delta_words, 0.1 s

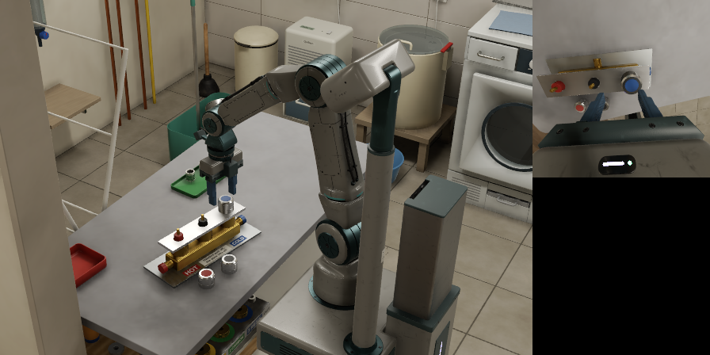R -111 1233 1791, 0 100 -1, 69 0 72, 60. Base. Camera 1387, 0 55 84, 100 0 0

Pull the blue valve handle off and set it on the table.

R right 5 down 5 away 23 tipaway 0 B500500500
